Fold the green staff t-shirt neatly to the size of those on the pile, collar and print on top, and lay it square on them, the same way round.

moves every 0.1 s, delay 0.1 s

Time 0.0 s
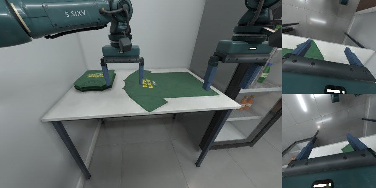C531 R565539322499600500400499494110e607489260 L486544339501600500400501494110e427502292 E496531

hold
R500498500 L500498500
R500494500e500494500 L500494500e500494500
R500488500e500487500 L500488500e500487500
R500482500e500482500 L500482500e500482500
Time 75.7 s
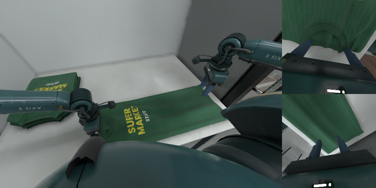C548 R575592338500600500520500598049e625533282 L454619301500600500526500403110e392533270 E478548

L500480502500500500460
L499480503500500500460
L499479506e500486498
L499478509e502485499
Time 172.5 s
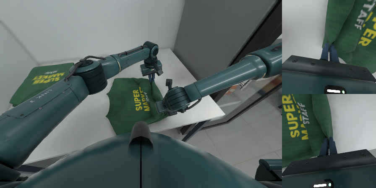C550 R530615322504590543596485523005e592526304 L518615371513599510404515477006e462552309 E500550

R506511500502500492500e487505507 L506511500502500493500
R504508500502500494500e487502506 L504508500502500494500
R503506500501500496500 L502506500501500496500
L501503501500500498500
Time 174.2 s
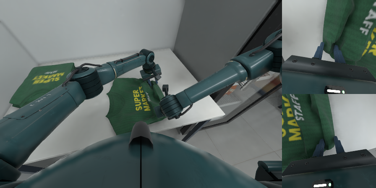C550 R533620323515588546593472522032e586529308 L521621371525596513407528478032e457557309 E500550

R500495497500500500503 L500495500500500500503
R499486491 L499485499
R498480487 L496478498
R497479487 L494477497
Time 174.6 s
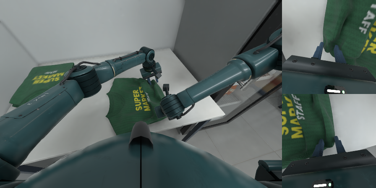C550 R533616320515588546593472522035e586527307 L521617371525596513406527478035e456556309 E500550

R496480490 L493478497e483488504
R495481493 L492479496
R495482496498497500515e500484497 L489479494500504500515
R494484498495493501500 L486480491501511501500
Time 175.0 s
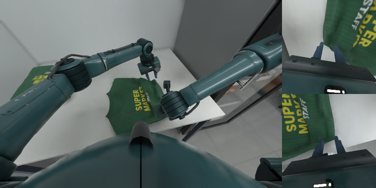C550 R531608316515588545593473523036e586522306 L518607369525596513406528478035e449551311 E500550

R493485500492490501500 L480479489502515501500
R493485503491489501500 L473479485503516501500
R492484505491489501500 L467479482502516502500
R492485505491489502500 L462479478502517502500
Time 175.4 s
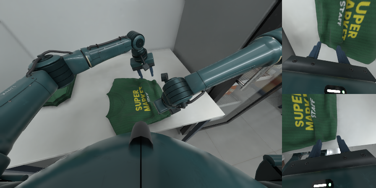C550 R528602316508593537589477539050e590516303 L508599364526596511404527500050e436549312 E500550

R492486504491489502500 L458479476502517502500
R492487504491489502500 L455482474502517502500e451492486
R491489503492489501500 L455484473502516502500e453492483
R492492501492489501500 L455486473502516501500e454494479
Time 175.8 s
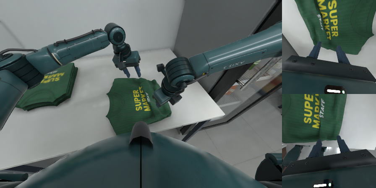C550 R524595318500597525582486556050e594513300 L489589354526596508406523525050e416545308 E500550

R491493499493489501500 L457489473501517501500
R491495498495487500500 L458493473501517502500
R490496497497486498500e493495503 L463497475503516501500
R489496497497486498500 L466500476506516497500
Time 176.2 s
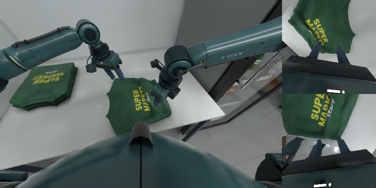C550 R521592318496599515570492571050e594513300 L471585342526596505415521548050e398543298 E500550

R488496497497486498500 L468502476508515495500
R487496496498485498500 L469503476509515494500
R486496496498485498500 L470504476509515494500
R485496496498486498500 L470506475508515494500
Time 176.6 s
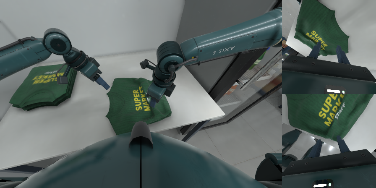C550 R515590316496599511553493585050e589511302 L458586332535593510430519568050e381545282 E500550

R483497495497486498500 L471508474508515494500
R482497495497486499500 L472509474509514494500
R482498495497486499500 L472512473509514494500
R482498494498486498500 L472514472509515494500
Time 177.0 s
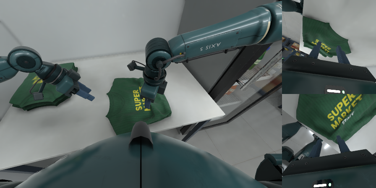C550 R508589314497600506533495594050e582512305 L445589321546588513448515584050e370544260 E500550

R480498493498485498500 L472516472509515494500
R479498493498485498500 L472518471509515494500
R479499492497486498500 L473520470509515494500
R478500492497486499500 L474522470509515494500
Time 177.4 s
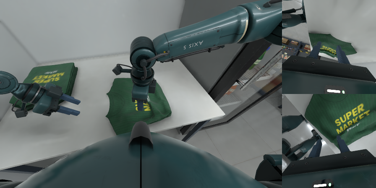C550 R499588311499600502512498599050e574513308 L433596308558581513469507595050e365537239 E500550

R483500493498489499500 L480518477507512496500
R492500497 L490509489504506498500
R498500500500499500500
hold
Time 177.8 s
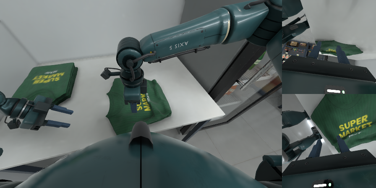C550 R493588309500600500499500600050e566514309 L426602300564576512482500598050e366531229 E500550

hold
R488510498500497500496e486502502
R475520496500495500500
R470524495500494500500
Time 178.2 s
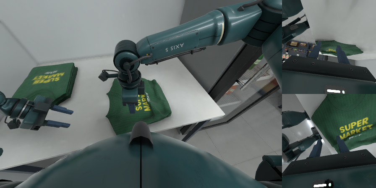C550 R490591309500600500496500600046e564514310 L426602300564576512482500598050e366531229 E500550

R472523495500494500500
R475522495500494501500
R477521496500494501500
R479521496501494500500
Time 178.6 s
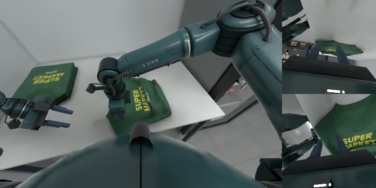C550 R478601306500600500487500599046e551521311 L426602300564576512482500598050e366531229 E500550

R481521497501494500500
R484520497500494500500
R487519498500494501500
R490518498500494501500
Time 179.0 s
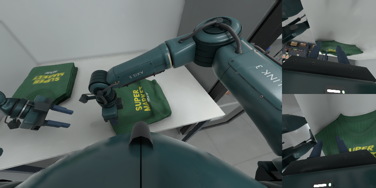C550 R470610305500600500478500598046e541527311 L426602300564576512482500598050e366531229 E500550

R493518498500494500500
R495518500500495500500
R496518499500497500500
R498516500500498500500
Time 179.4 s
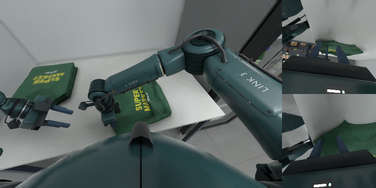C550 R468618304500600500471500596046e537533310 L426602300564576512482500598050e366531229 E500550

R498515499500498500500
R499512500
R500509500500499500500
R500507501
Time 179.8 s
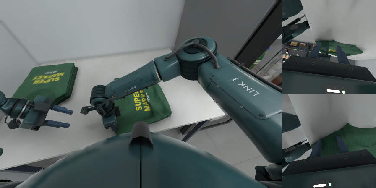C550 R467624304500600500469500595046e535537310 L426602300564576512482500598050e366531229 E500550

R500506500
R500505500
R500505500
L500501500
hold
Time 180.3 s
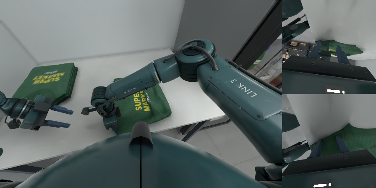C550 R467625304501600499468501595046e535538310 L426602301564576512482500598050e366531229 E500550

hold
hold
R499498500
R498493500
R495493500
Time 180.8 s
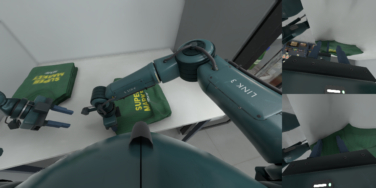C550 R467624304501600499468501595046e535538310 L426603300564576512482500598050e366531229 E500550

R494497501
R496502501
R499506500
R500508500
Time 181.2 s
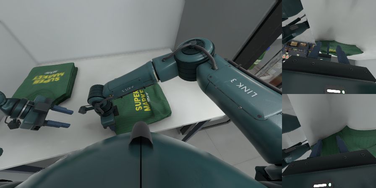C550 R465623304500600500468500595046e534538309 L426603300564576512482500598050e366531229 E500550

R500508500
hold
hold
R500503498500500501490
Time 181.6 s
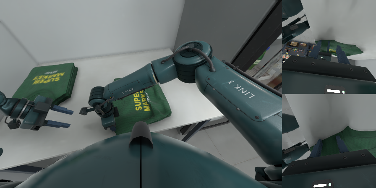C550 R465625305500600500468501595046e533539309 L426603300564576512482500598050e366531229 E500550

R501503496501500501490
R501503496501500501490
R500503497501500500490
R501503496500501500490
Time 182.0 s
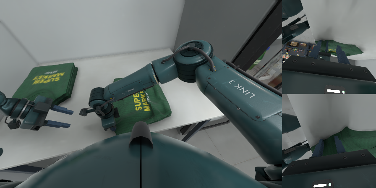C550 R465625303500600500468500595033e533539309 L426603300564576512482500598050e366531229 E500550

R501503497500500501490
R501503496500500501490
R501503496501500500491
R501503496501500500493
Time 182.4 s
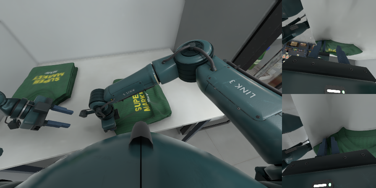C550 R466625302500600499468500595013e534538310 L426603300564576512482500598050e366531229 E500550

R501503496
hold
hold
hold
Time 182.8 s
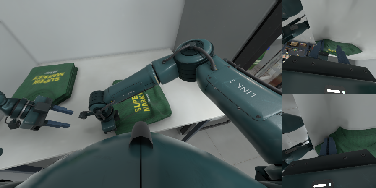C550 R466625300500600501468499595004e533538309 L426603300564576512482500598050e366531229 E500550

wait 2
R500501499
R500498500499501500500
R500493501499502500500
R501487503500502500500
R501482505500503500500
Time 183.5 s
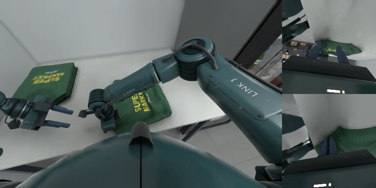C550 R466623301500600500470500595004e534537309 L426603300564576512482500598050e366531229 E500550

R502478507500504500500
R503476507500507500500
R505475508500510500500
R508473509500513500500e512479501
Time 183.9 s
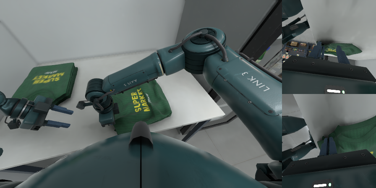C550 R467614303500600500478500597004e537532310 L426603300564576512482500598050e366531229 E500550

R512471510500515500500e515478501
R515468511500515500500
R518467512500515500500
R518469512500513500500
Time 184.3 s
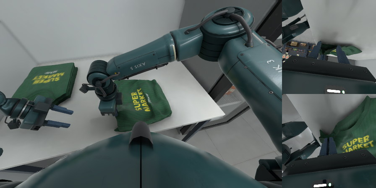C550 R473600308500600500499500600004e543523311 L426603300564576512482500598050e366531229 E500550

R517472511500511500500
R513477509500509500500
R510484506500506499500
R505492503499503499500
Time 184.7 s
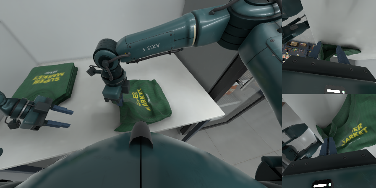C550 R479589312499600500515500599004e552516310 L426603300564576512482500598050e366531229 E500550

hold
R500500500500500500500
hold
hold
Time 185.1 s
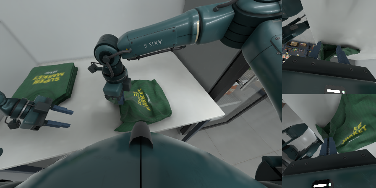C550 R480588313500600500516500599004e553515310 L426603300564576512482500598050e366531229 E500550

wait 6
R503496501500503500500
R508491502500506500500
R513486504500510500500
R516482505500512500500
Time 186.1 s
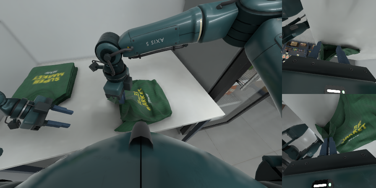C550 R482586313500600500521500598004e555514310 L426603300564576512482500598050e366531229 E500550

R519478506500515500500
R522475506500517500500
R523475506500518500500
R523476506500518500500
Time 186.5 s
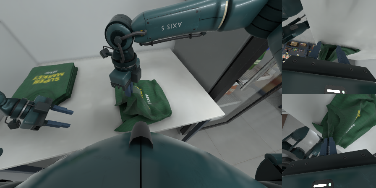C550 R490577316500600500541500591004e564509308 L426603300564576512482500598050e366531229 E500550

R522478506500518499500
R522480506500518499500
R522482506499518500500
R523484506500518500500
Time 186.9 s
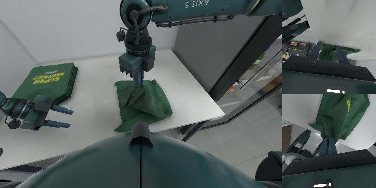C550 R499567318500600500564500577004e573503304 L426603300564576512482500598050e366531229 E500550

R523487505500518500500e519490489
R523489504500518500500
R522491504500518500500
R522494505500518499500
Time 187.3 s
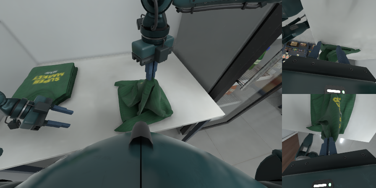C550 R509561321499600500583500556004e582500299 L426603300564576512482500598050e366531229 E500550

R522495505500517499500
R523495504500517500500
R523495503499517500500
R523495504499517500500
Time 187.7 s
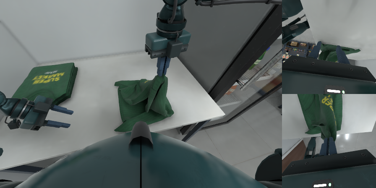C550 R519559323500600500594500533004e589499295 L426603300564576512482500598050e366531229 E500550

R522496504500518499500
R522497504500518499500
R522496504500517500500
R522496504500517500500e514498488
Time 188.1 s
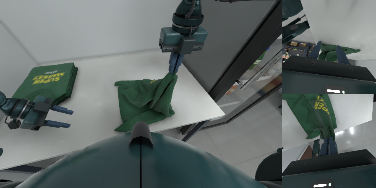C550 R529557324500600500600500507004e596498291 L426603300564576512482500598050e366531229 E500550

R522498504500517500500e513498488
R521498504500517500500
R520498504500517499500
R520498504500518499500
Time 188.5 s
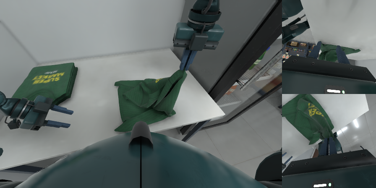C550 R538556326499600500598501481004e602498286 L426603300564576512482500598050e366531229 E500550

R519499503500517500500
R519500503500517500500
R519502503500517500500
R518503503500517500500
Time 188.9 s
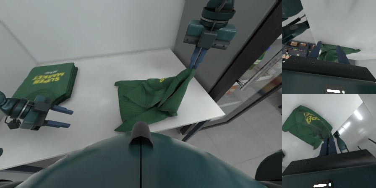C550 R547556328500600500590500456004e607499282 L426603300564576512482500598050e366531229 E500550

R518505502500517499500
R517506501500517499500
R517508501500516500500
R517509501500516500500e509503491
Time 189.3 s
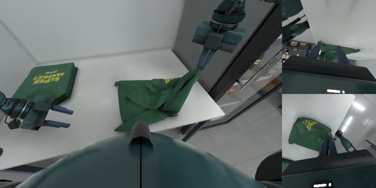C550 R555558329500600500576500435004e611501279 L426603300564576512482500598050e366531229 E500550

R516510500500517500500e508503491
R516511500500517500500e508504492
R515511500500515500500
R512510500500513500500
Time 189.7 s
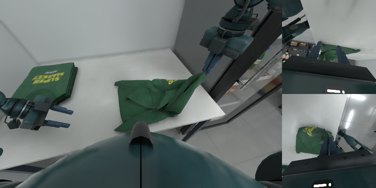C550 R562562329500600500557500418004e615503275 L426602300564576512482500598050e366531229 E500550

R508507500500510500500
R506505500500507499500
hold
hold
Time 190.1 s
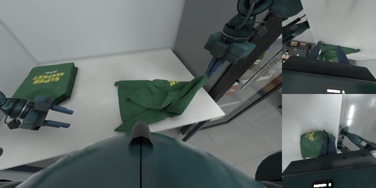C550 R566565329500600500544500410004e617504274 L426602300564576512482500598050e366531229 E500550

hold
hold
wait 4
L506500500499500502497
L512501499499500504497
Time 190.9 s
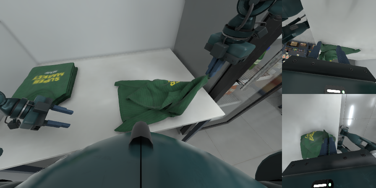C550 R566565329500600500543500410004e617504274 L426602300563577512482500598050e366531229 E500550

L519501499499500506500
L525502499498500508500
L530503498497499510500
L533504498497499512500
